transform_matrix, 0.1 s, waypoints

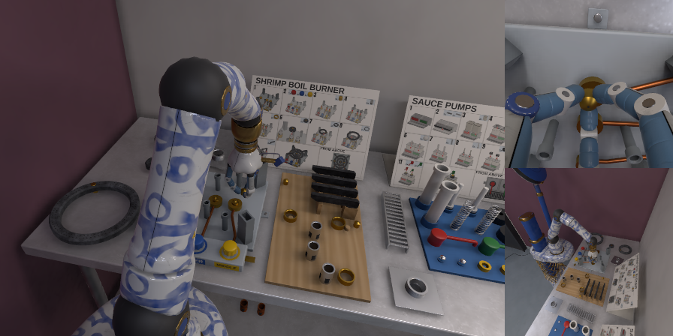R 507 -56 78, 0 -1 -100, -90 45 0, 11, tips 0 -14 146, 11 6 146, -12 7 146. Base. Camera -159 -168 701, 77 11 -62, 18 -98 6
matrix: -0.445 -0.895 -0.004 0.507 -0.895 0.445 -0.012 -0.056 0.013 -0.002 -1.000 0.078; gripper: 0.011; thumb: 0.000 -0.014 0.146; index: 0.011 0.006 0.146; middle: -0.012 0.007 0.146
base: 0.000 0.000 0.000

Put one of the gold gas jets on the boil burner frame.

matrix: -0.043 -0.999 -0.002 0.505 -0.999 0.043 -0.006 0.012 0.006 0.002 -1.000 0.069; gripper: 0.000; thumb: 0.000 -0.002 0.140; index: -0.004 -0.003 0.136; middle: 0.003 -0.002 0.136
base: 0.000 0.000 0.001
